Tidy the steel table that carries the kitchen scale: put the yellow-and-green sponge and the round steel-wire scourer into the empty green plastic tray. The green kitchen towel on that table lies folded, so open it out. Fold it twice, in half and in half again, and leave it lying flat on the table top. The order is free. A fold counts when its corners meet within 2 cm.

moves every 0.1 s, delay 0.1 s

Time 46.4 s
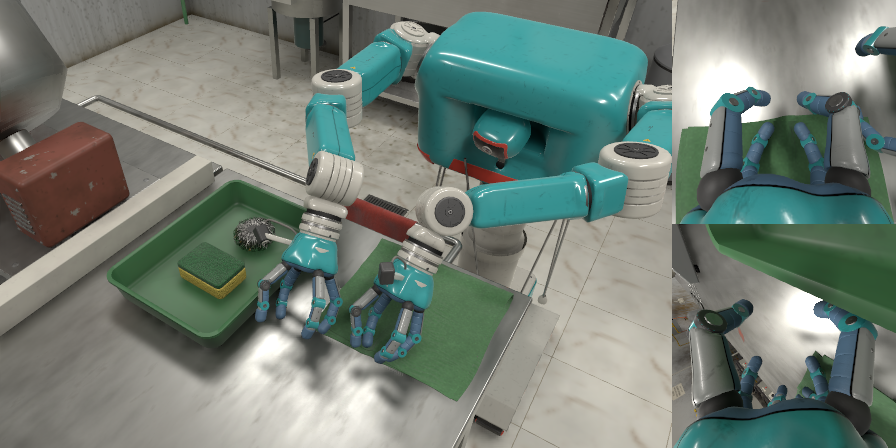C541 R484660381472572436585549518085t500450623i548500623m500549623r451500623e501629487 L514664371455571445414450505039t500527623i527500623m500475623r474500623e608624416

L503502500t500495500i495500500m500504500r504500500
Ri504500500m500504500 L503501500t500495500i495500500r504500500
L504501499t500495500i495500500m500503501r504500501
L504501499t500495500i495500500m500503501r504500501
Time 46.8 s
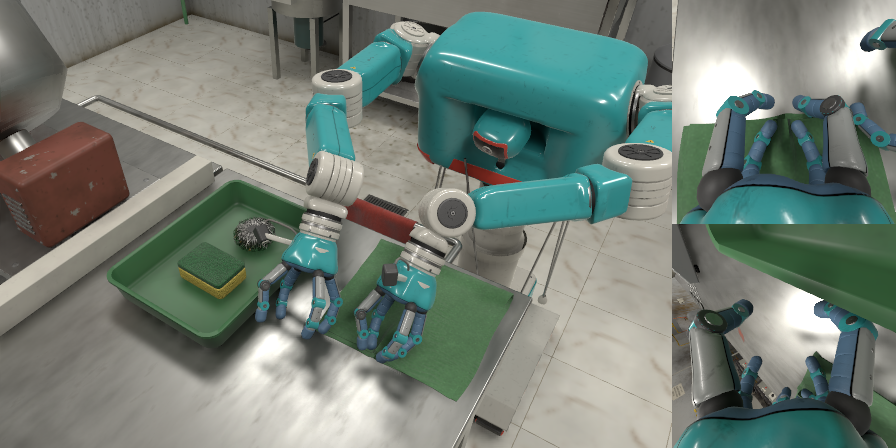C541 R484660381472572436585549518085t500450623i548500623m500549623r451500623e501629487 L515665371455571445414450505028t500521623i522500623m500480622r479500623e609624415

Ri504500500m500504501 L503502500t500495500i495500500m500503501r504500501
L503502500t500495500i495500500m500504500r505500500
Ri505500500m500504501 L504502499t500495500i495500500m500504500r505500500
L504502499t500495500i495500500m500504500r505500500
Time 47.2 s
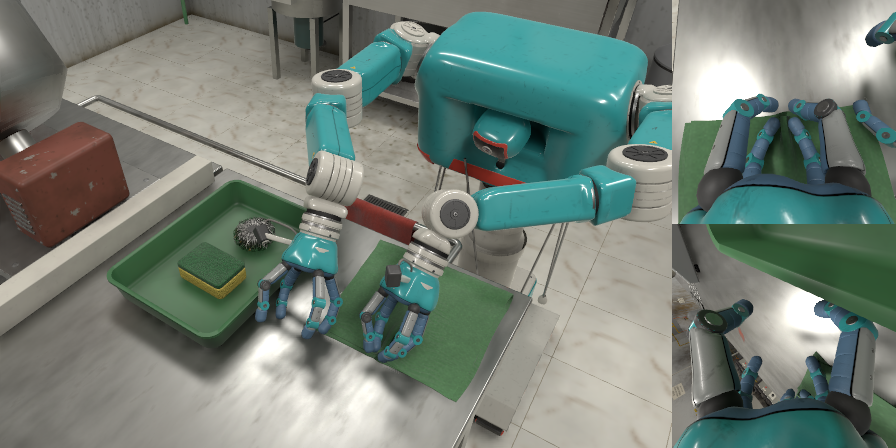C541 R484660381472572436585549518085t500450623i549500623m500549623r451500623e501629487 L516665371455571445414450505017t500515623i517500623m500485623r485500623e610624414

L503501500t500495500i495500500m500504501r505500500
Rm500505500 L503501500t500495500i495500500m500504501r505500500
L503502500t500495500i495500500m500504500r505500500
R500502500500500500500 L503502500t500495500i494500500m500505500r505500500
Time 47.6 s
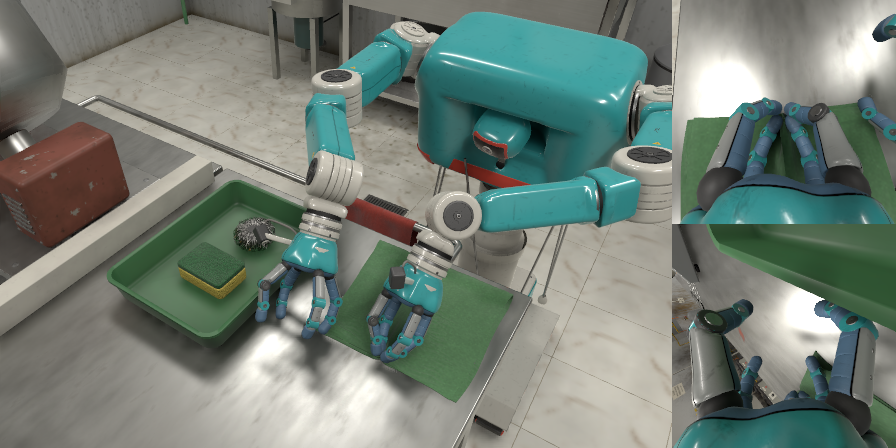C541 R484660381472572436585549518085t500450623i549500623m500549623r451500623e501629487 L517666371456571445414450505006t500509623i512500623m500490623r490500623e612624413

L503502499t500495500i494500500m500505500r506500500
L503502499t500494499i494500499m500506499r507500499
Lt500493499i492500501m500508500r502500499
Lt500493499i492500501m500510501
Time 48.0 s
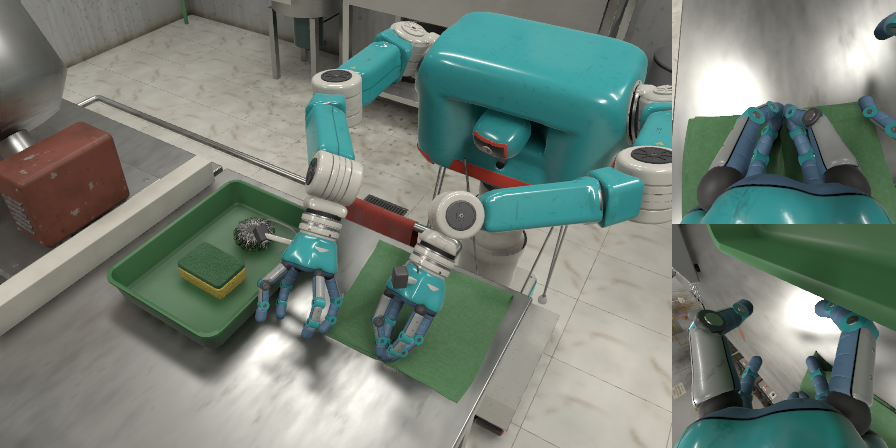C541 R484660381472572436585549518086t500450623i550500623m500550623r451500623e501629487 L518666371455570445414449505002t500506624i508500624m500490625r491500625e613623412

Ri505500501 Li491500500m500504498
Lt500487492i480500489m500518488r519500490
Lt500478485i466500478m500529477r532500480
Ri505500500 Lt500473479i458500467m500537469r539500471
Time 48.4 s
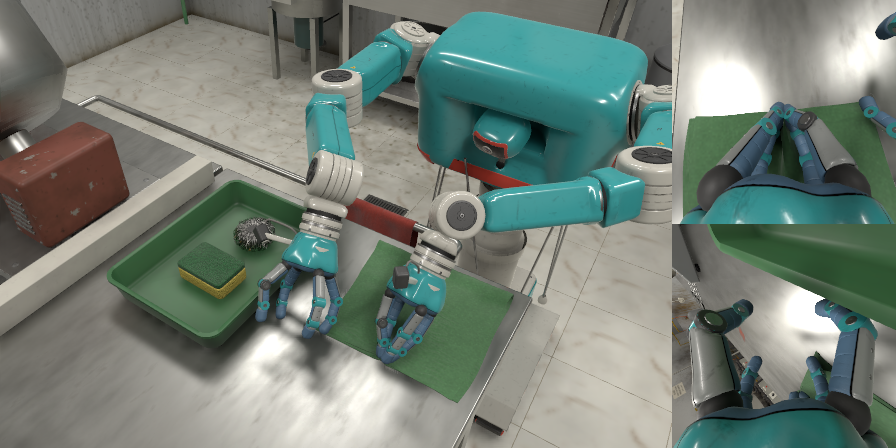C541 R484659381472572436585549518087t500450623i550500624m500550623r451500623e501629487 L518666370455570445414449505000t500505625i506500628m500492626r491500625e613623412

Lt500474480i459500468r538500472
hold
L500500500t500475481r537500471
L502492502
Ri505500499 L504483505
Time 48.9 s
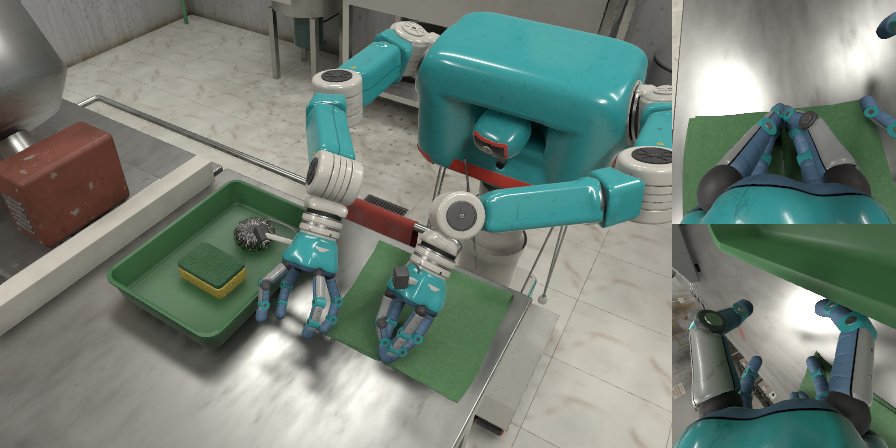C541 R484659381472572436585549518087t500450623i550500624m500550623r451500623e501629487 L518666371455571445414450505000t500503624i505500627m500492626r492500625e613623412

R499503501m500503500 L506476509
L508476512
L509479512e509484498
L508483510e510485499
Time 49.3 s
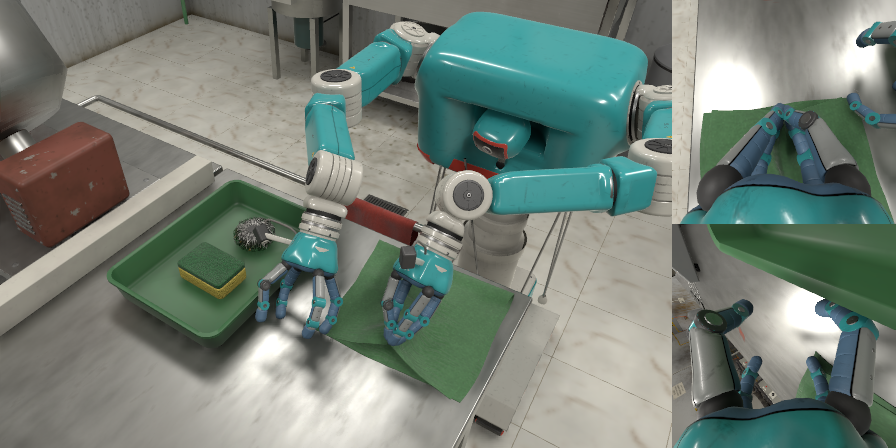C541 R484659380472572436585549518087t500450623i550500623m500550623r451500623e501629487 L521658374456571445414450505000t500503624i505500627m500492626r492500625e616618411

Ri504500500 L505491506
Rm500502500
hold
hold
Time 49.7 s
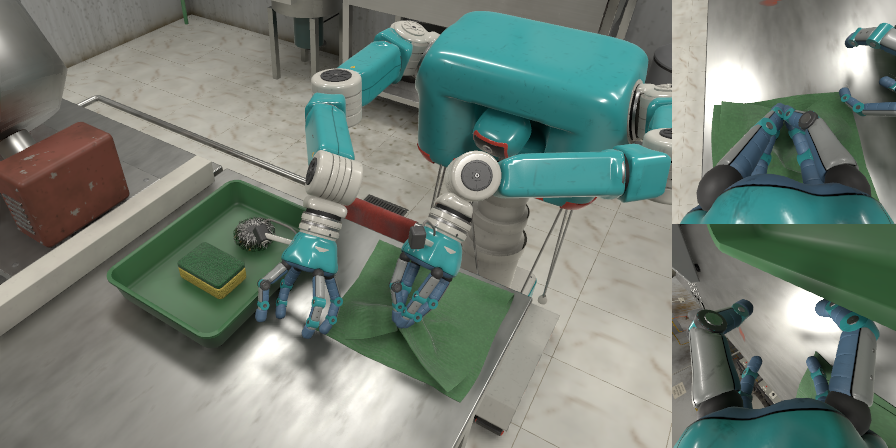C541 R484659381472572436585549518087t500450623i550500623m500550623r451500623e501629487 L523654376456571445414450505000t500503624i505500627m500492626r492500625e619614411

hold
L501497502
L504490507
L509481514500501500500
Rm500501499 L514473521501503499500
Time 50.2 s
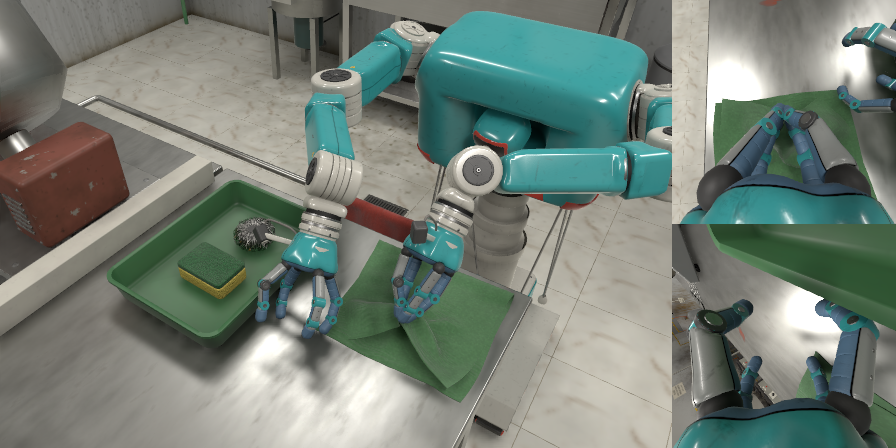C541 R484659381472572436585549518087t500450623i550500623m500550623r451500623e501629487 L524652378456571445414450505000t500503624i505500627m500492626r492500625e619613411

L517466525502504499500
L518465527502503498500
Rm500501500 L518465528502503498500
Ri504500501 L519467529502504498500
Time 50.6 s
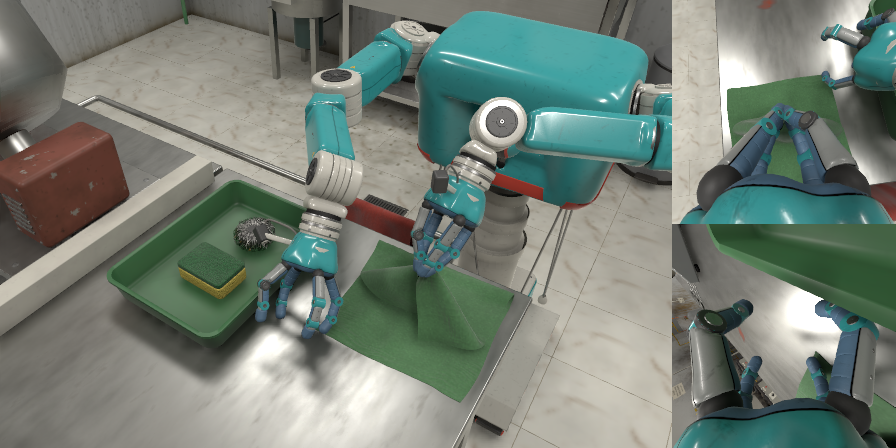C541 R484660381472572436585549518087t500450623i550500623m500550622r451500623e501629487 L531638389455573449413452508000t500503624i505500627m500492626r492500625e627605410

L520469530502504498500
Rm500501501 L521474532503504497500
L522478535504504496500
L524481536504504496500
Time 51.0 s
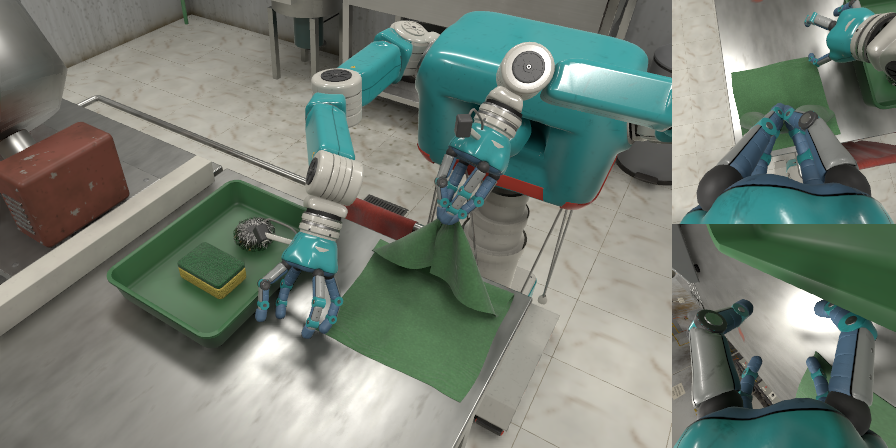C541 R484660381472572436585549518087t500450623i549500623m500550623r451500623e501629487 L540626402454576454412454512000t500503624i505500627m500492626r492500625e633597412

L524485537504505496500
Ri505500500 L525494537504505496500e514489503
L524503537504505496500e513492502
L523512536504505495500
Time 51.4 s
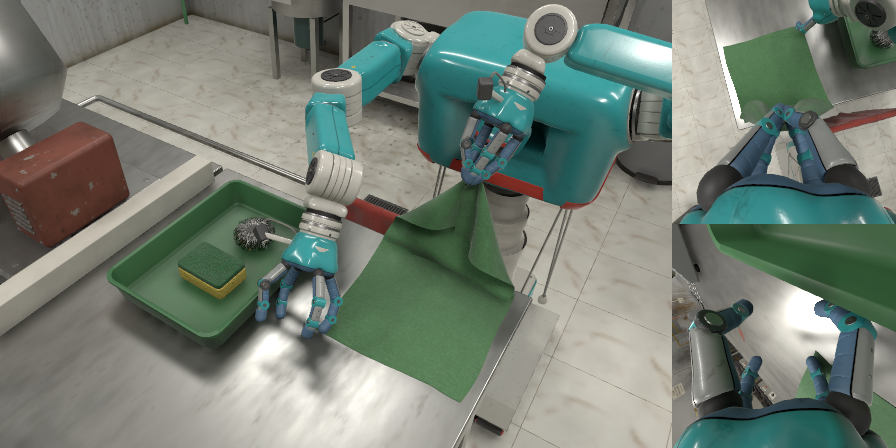C541 R484659381472572436585549518086t500450623i549500624m500550623r451500623e501629487 L551622418456581462410459516000t500503624i505500627m500493626r492500625e640592413

L522519535504504495500
L520526532504504496500
Ri505500499 L518530528503503496500
L515536523502502497500
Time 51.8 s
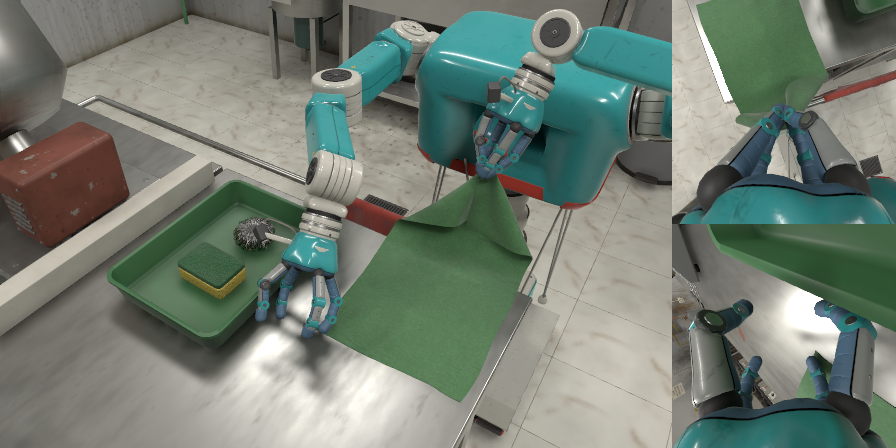C541 R484659381472572436585549518086t500450623i549500624m500550623r451500623e501629487 L560632433459585469409463519000t500503624i505500627m500493626r492500625e643592412

L512540519502501498500
L510541516502501498500e494511495
L509540514
L507533511501500499500
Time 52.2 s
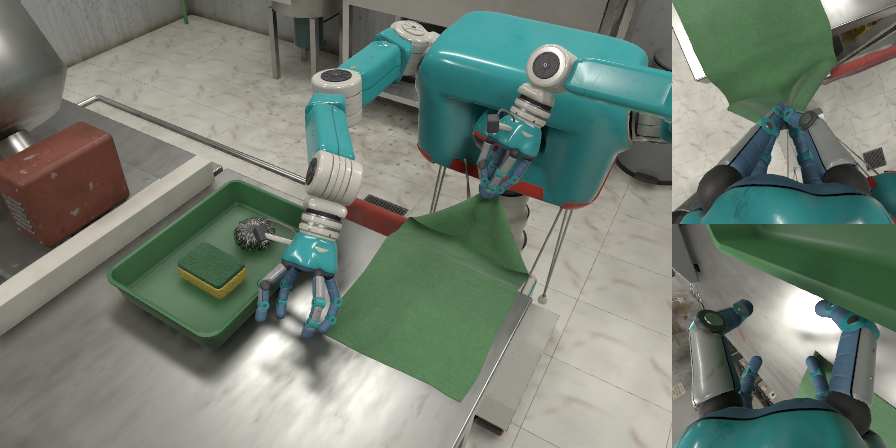C541 R484660381472572436585549518086t500450623i550500623m500549623r451500623e501629487 L565649441461588471408466520000t500503624i505500627m500493626r492500625e642596410

Ri505500500 L505525508
L503512504
L501503502
hold
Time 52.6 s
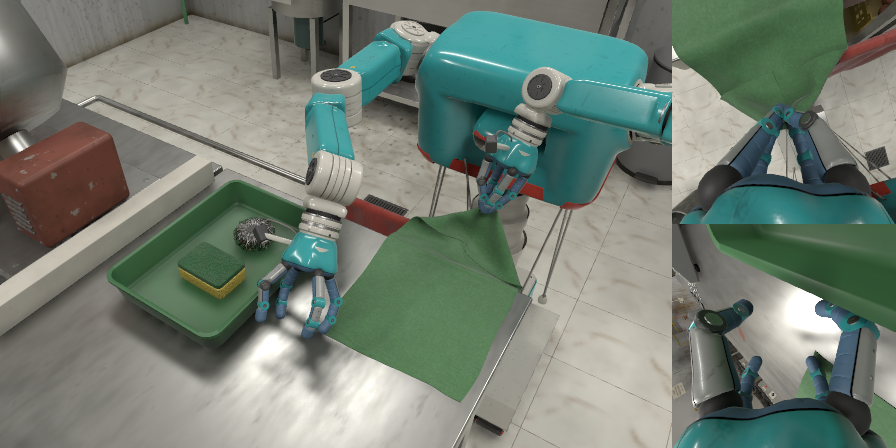C541 R484660381472572436585549518086t500450623i550500623m500549623r451500623e501629487 L567658444462588472408466520000t500503624i505500627m500493626r492500625e639600409

hold
Ri505500501
hold
L500499500
L500499499
hold
Ri505500500
hold
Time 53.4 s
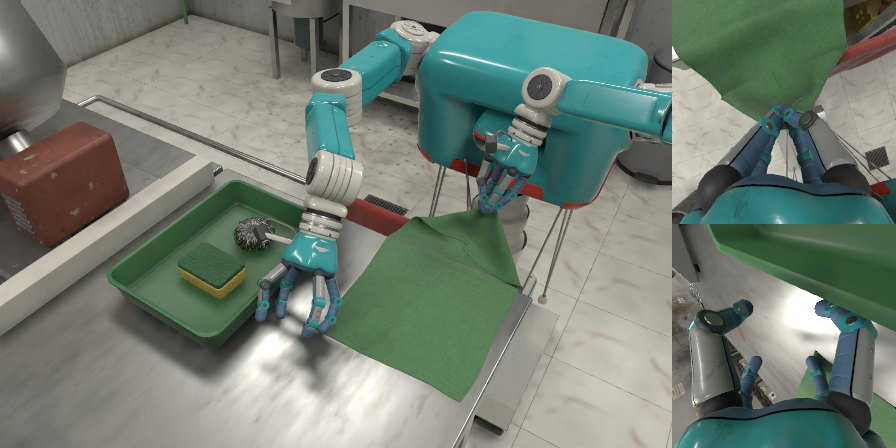C541 R484659381472572436585549518086t500450623i550500623m500550623r451500623e501629487 L567658443462588472408466520000t500503624i505500627m500493626r492500625e639600409

Rm500502500
L499499500t500480485i465500474m500532475r532500476
Lt500500496i486500488m500510489r511500490
L498499499t500520499i512500496m500483498r483500498
L498498498t500530499i525500496m500477498r473500498
L498497498t500526501i529500498m500472499r471500499
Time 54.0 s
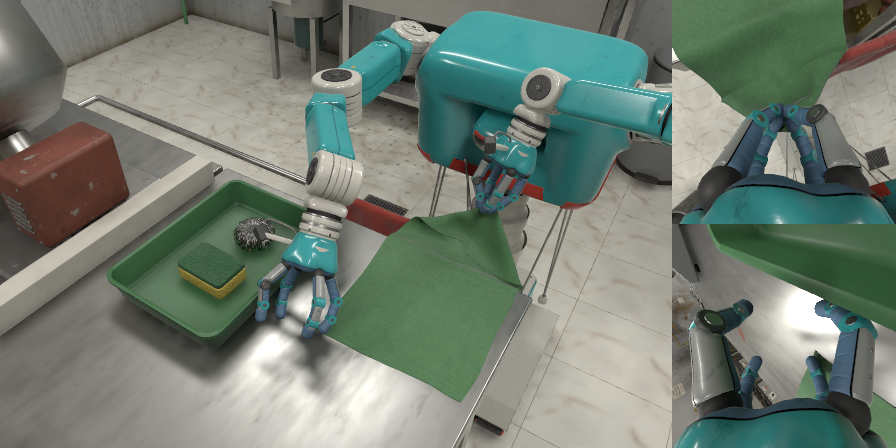C541 R484659381472572436585549518086t500450623i550500623m500550623r451500623e501629487 L566658443462588472408466520012t500513623i507500624m500487623r487500623e639601409

L498497499t500516500m500481500r481500500
L497491498m500490500r493500500
Ri506500499 L496480497499498501500m500497500
L495475488497496503500
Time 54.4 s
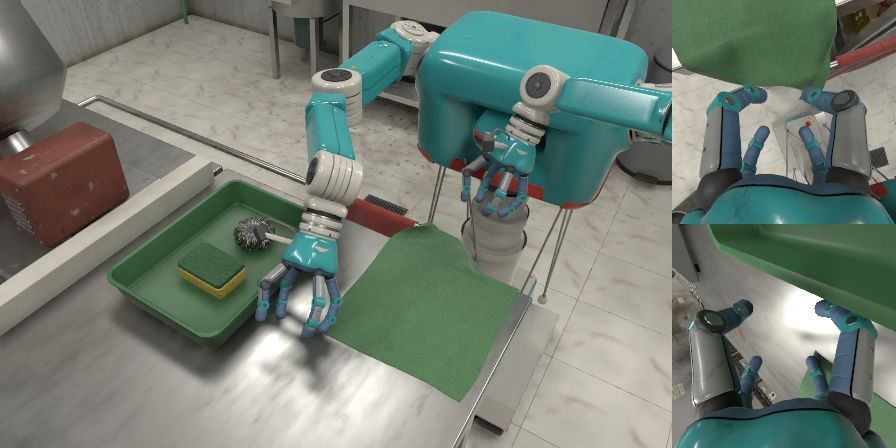C541 R484659381472572436585549518086t500450623i550500623m500550623r451500623e501629487 L565655442462588472408466519056t500534623i534500624m500465623r465500623e639600409

L492478473496494504500
L491486459495493505500
L491495452495493505500e516505495
Ri505500500 L491500449495493505500
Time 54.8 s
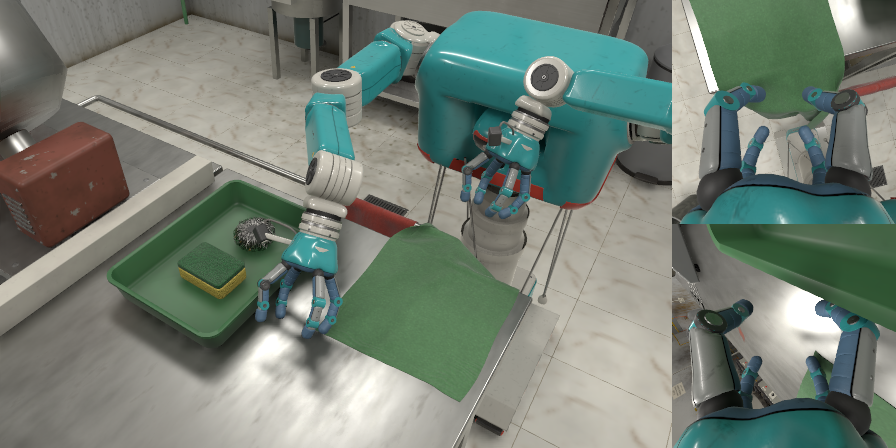C541 R484660381472572436585549518086t500450623i550500623m500550623r451500623e501629487 L562648429459583463409461513056t500535623i535500624m500465623r465500623e643599409

L491501449495493505500
L492506451496494505500
L491513455496495504500
L492519463497497503500
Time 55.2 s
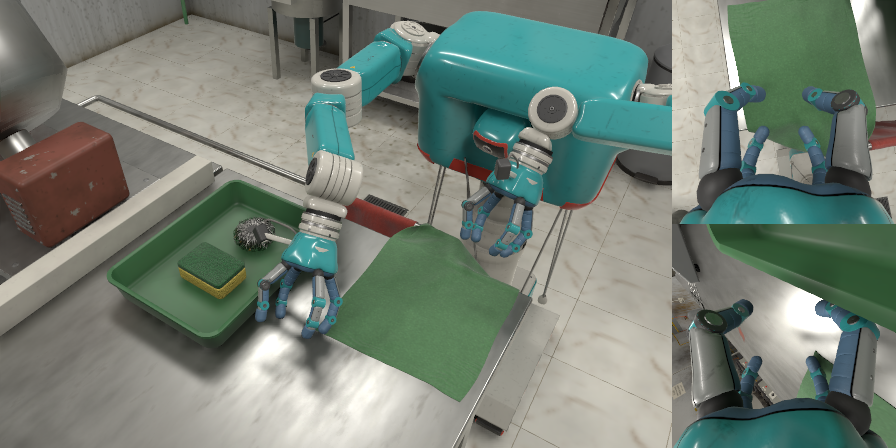C541 R484660381472572436585549518086t500450623i550500623m500550623r451500623e501629487 L558650407458578454411456507056t500535623i535500624m500465623r465500623e648603406

L493520476
L496515487
Ri505500501
L500500500
